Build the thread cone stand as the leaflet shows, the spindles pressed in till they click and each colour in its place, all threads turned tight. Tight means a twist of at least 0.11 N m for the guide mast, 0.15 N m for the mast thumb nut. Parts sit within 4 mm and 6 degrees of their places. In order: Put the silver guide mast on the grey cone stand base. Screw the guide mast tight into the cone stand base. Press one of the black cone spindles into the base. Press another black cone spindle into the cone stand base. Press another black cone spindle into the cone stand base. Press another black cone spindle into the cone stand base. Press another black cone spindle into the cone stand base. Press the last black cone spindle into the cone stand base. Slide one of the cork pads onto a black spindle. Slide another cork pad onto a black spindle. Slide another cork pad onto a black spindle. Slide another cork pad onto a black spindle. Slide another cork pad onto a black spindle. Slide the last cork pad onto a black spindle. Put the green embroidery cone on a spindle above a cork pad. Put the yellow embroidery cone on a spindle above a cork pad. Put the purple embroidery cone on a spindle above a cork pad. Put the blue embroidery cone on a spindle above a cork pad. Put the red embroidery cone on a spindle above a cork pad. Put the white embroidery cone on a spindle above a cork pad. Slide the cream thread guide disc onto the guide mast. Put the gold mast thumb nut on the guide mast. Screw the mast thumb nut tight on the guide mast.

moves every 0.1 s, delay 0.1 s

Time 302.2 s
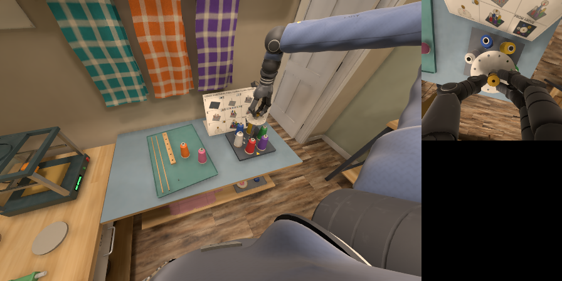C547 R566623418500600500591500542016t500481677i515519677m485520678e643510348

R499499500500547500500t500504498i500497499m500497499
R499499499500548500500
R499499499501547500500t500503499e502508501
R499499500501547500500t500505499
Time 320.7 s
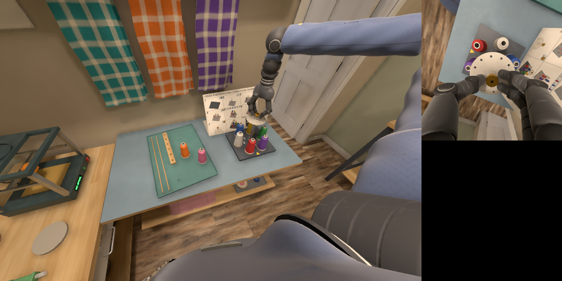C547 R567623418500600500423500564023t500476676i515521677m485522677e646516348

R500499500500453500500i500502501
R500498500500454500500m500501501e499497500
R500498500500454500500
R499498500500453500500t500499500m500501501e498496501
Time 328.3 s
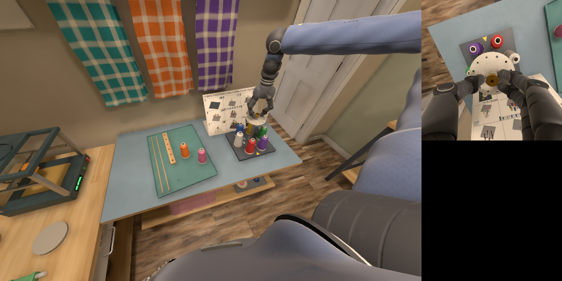C547 R567623419500600500401500487027t500474677i515524678m485524678e645513348

R499499500500453500500e498496501
R499498500500454500500
R498497499501454500500
R498498499501454500500
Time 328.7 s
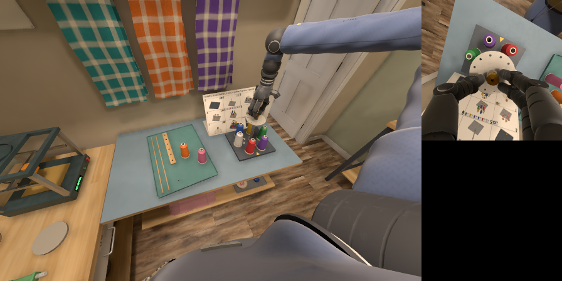C547 R567624419500600500433500425027t500474677i515524678m485524678e644512348

R499498499500455500500
R498498499500454500500
R498499499500452500500e497496501
R498498498500451500500
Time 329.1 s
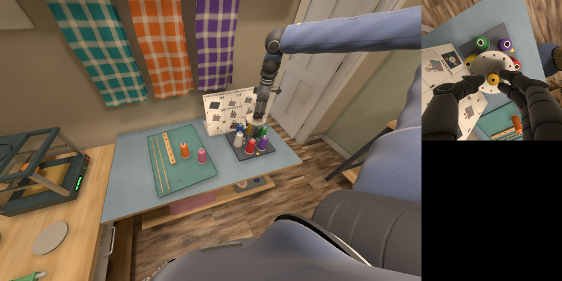C547 R566624419500600500507500400027t500474677i515524678m485524678e643510348

R498497498500451500500
R498499498500451500500e497496501
R498499498501452500500
R498498498501451500500e498494499
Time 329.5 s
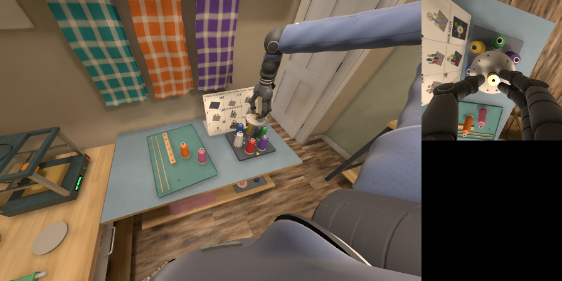C547 R566624419500600500566500425027t500474677i515524678m485524678e642508348

R499498497500451500500
R498498497500451500500e497494500
R499498498500451500500
R499498498500451500500
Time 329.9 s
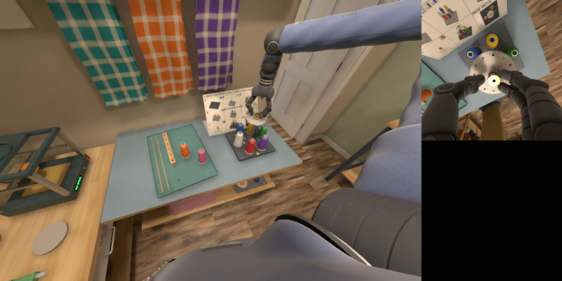C547 R565623419500600500599500489027t500474677i515524678m485524678e641504348

R500499497500452500500e498495499
R500498497500452500500t500501500i500499500
R499497497500459500500t500505500i500495500e501502500
R499498497500471500500e505512502
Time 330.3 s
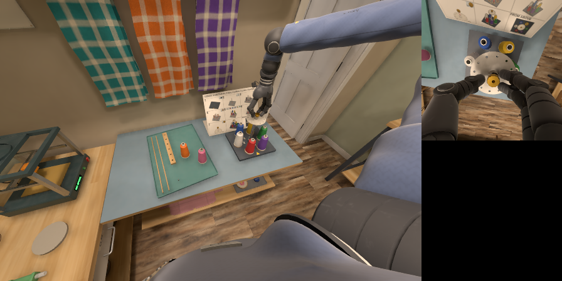C547 R566623418500600500583500555025t500476677i515523678m485524678e641502347

R500499498500484500500t500502500i500499500m500499500
R500499499500493500500t500505498i500497499m500494499
Rt500509497i500493498m500491498
Rt500511495i500492497m500490497
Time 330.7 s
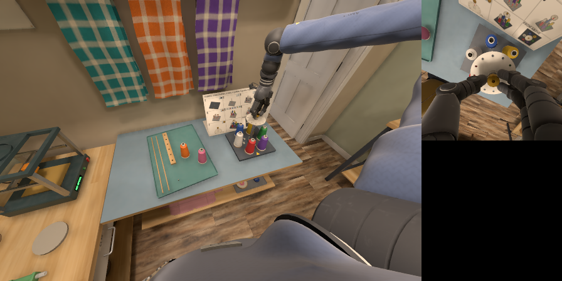C547 R566624418500600500574500568017t500481676i515519677m485521677e641505347

R499498498500501500500t500508497i500494498m500493498
R499498499500513500500t500508497i500494498m500492498
R499498499500532500500t500506498i500495499m500494499
R499498500500545500500t500507498m500493499e502508502
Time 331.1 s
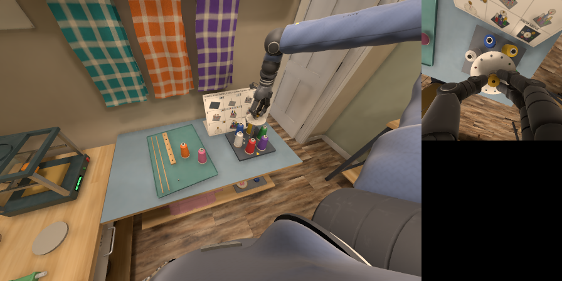C547 R566624418500600500587500549015t500481676i515518677m485520678e642506348

R499498500500548500500t500508497i500494498m500493498
R498498499500548500500
R499498499501548500500t500507498i500496499m500494498e501508502
R499498500501548500500t500505498m500495498
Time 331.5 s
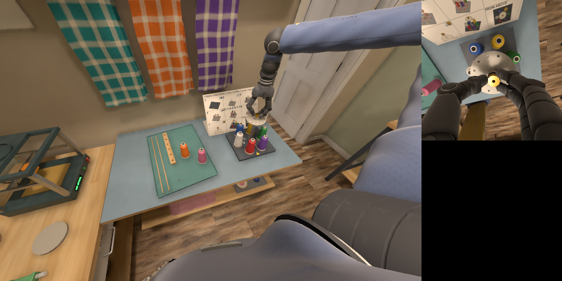C547 R566624419500600500598500478015t500481676i515518677m485520678e643509348

R499498499500548500500i500497499m500496499e501505501
R499498499500548500500t500504499i500497499m500496499
R499498499500548500500t500503499
R499498499500548500500i500497499m500496499e502508502
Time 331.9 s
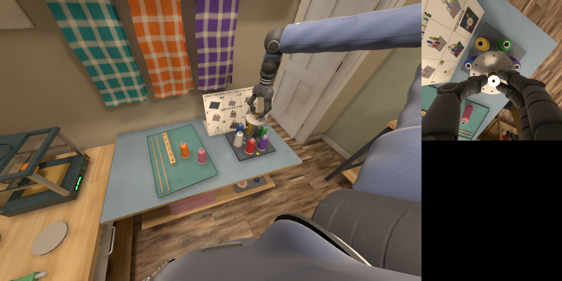C547 R566624419500600500559500419016t500481676i515519678m485520678e643511348

R499498498500548500500m500497499
R499498498500548500500i500498499e502507501
R499499498500549500500t500503499m500498499
R499498498500548500500t500504499e501506501
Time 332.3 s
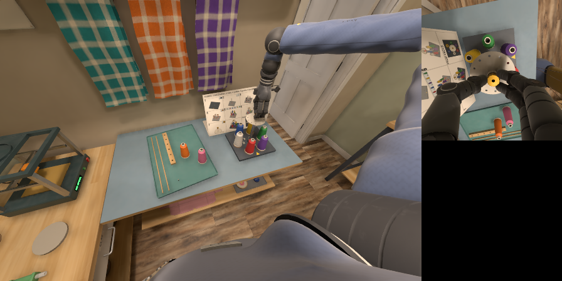C547 R566624419500600500489500401016t500480676i515519678m485519678e644514348

R499498498500547500500t500505498i500497499m500498499
R499498498500548500500t500506498m500497499
R499499498500549500500e503508500
R499499498500548500500t500507498i500496499
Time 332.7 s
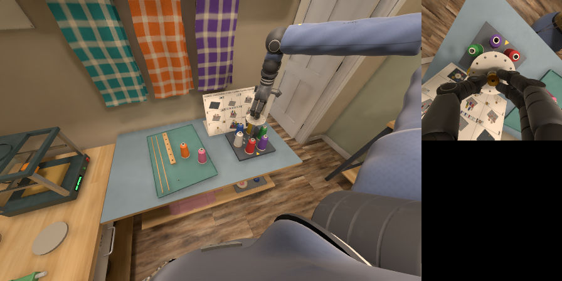C547 R567624419500600500426500433016t500480676i515518677m485519677e645516348

R499498497500547500500t500508497m500497499e502506500
R498498497500548500500t500514494i500491497m500492497
R498498498500548500500t500520491i500486495m500487496e501505501
R498498498500541500500
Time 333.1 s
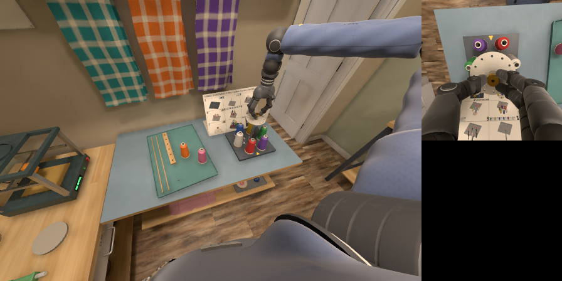C547 R567624419500600500400500499014t500481676i515517677m485518677e646518348

R498498498500529500500t500521491i500486495m500488496
R498498498500522500500
R498498498500519500500e500501500
R498498498500519500500e498495500
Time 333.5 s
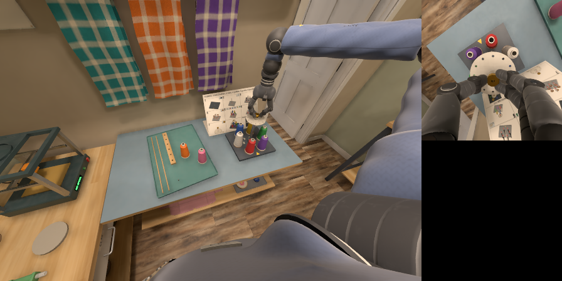C547 R567624418500600500407500537013t500481676i515517677m485517677e646519348

R497498498500519500500e498491499
R497498498500519500500
R498498498500519500500e500500500
R498498499500514500500
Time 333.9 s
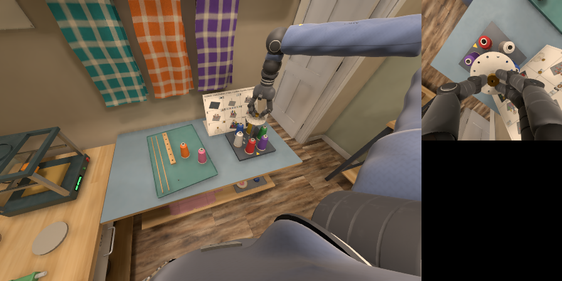C547 R567624418500600500421500562013t500481676i515517677m485518677e646516348

R498498499500506500500
hold
hold
R498498498500505500500
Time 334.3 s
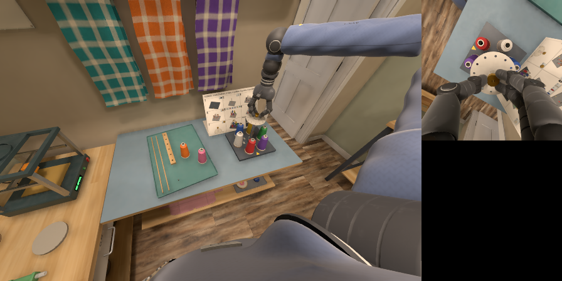C547 R567624418500600500425500566013t500481676i515517677m485518677e646516348

R498498498500511500500
R498498499500512500500
R498498499500511500500
R498498499501507500500
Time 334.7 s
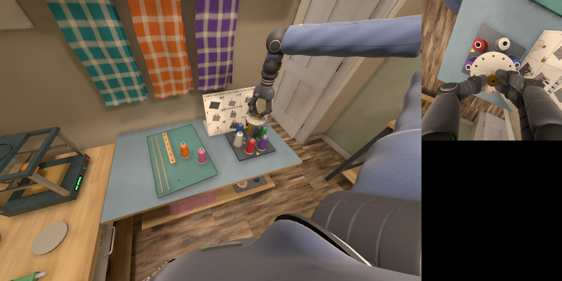C547 R567624418500600500436500577013t500481676i515516677m485518677e646517348

hold
R498498499500501500500
hold
R498498499500501500500
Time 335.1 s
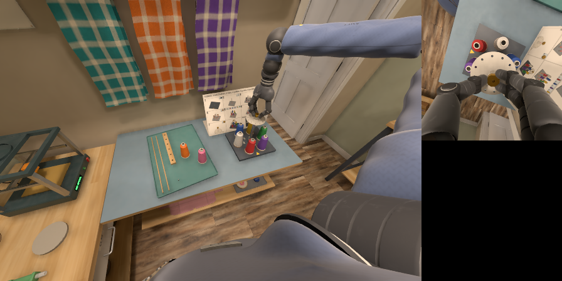C547 R567624418500600500438500578014t500481676i515516677m485518677e646517348

R498498499500505500500e499500501
R498498499500510500500e499500501
R498498499500512500500
R498498499500511500500
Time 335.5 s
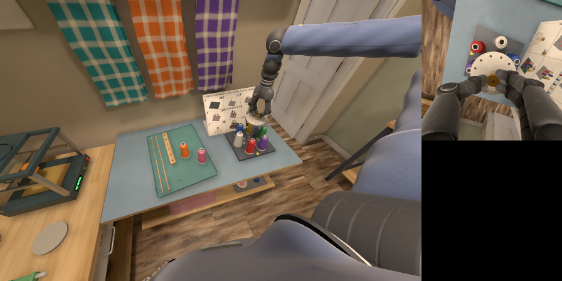C547 R567624418500600500448500585014t500481676i515516677m485519677e646517348

R498498499500507500500
hold
Rt500520491i500488495m500486495
hold
R498498499500502500500
